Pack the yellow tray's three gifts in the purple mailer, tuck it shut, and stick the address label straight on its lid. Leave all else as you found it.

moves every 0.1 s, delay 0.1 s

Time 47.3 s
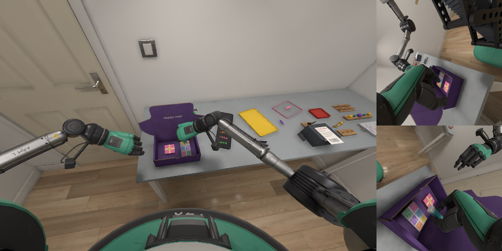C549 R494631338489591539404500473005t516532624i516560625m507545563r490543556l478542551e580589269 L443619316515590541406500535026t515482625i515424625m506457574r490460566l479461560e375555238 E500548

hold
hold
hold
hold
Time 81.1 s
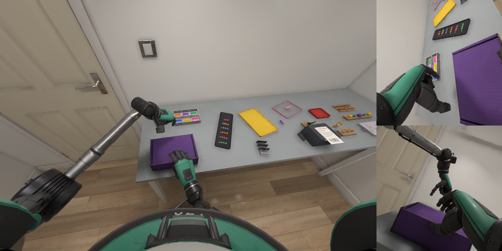C549 R484632311454559566488422562043t515517624i521577625m503573625r487573621l473579609e576602218 L469625355479596515419491443049t515497625i516410626m506456574r490460566l479461559e413588268 E500548

R533484542507481500500 L481497534515518493500t500489500i500510500
R540494548505481498500 L486498526511513495500t500490500i500510500
R545498549503484495500m500501500 L492499514507507498500t500494500m500500499
R545498547501488493500 Lt500501500i500501500m500500501
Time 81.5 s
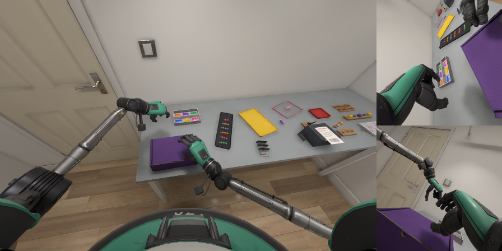C549 R497627327439554557473417550045t515517624i521577625m504576625r487577622l473579609e595594238 L462624368493593537408508463030t515484625i516422626m506456574r490460566l479461559e408585267 E500548

R545496543500493492500 Lt500498500i500501500m500500501
R545494543499496492500 Lt500492499i500510498m500500499r500500499l500500499
R545493542498498492500 Lt500499500i500501500m500500499r501500500l500501500
R545491542498500493500 Lt499500500
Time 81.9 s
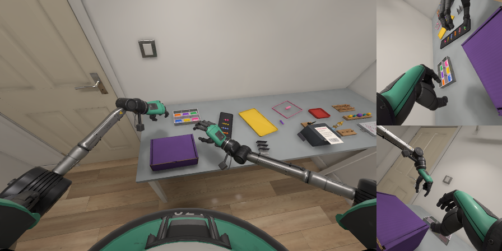C549 R514625343439560552460421546045t515517624i521577625m504577625r487577622l473579609e606578256 L462624368493592538407508463025t515482624i516426625m506456574r490460566l479461559e408585268 E500548

R545490541498503493500 Lt500502501m500500501r500500501l500500501
R546488539498505493500
R545486536498507494500
R543486533498507495500
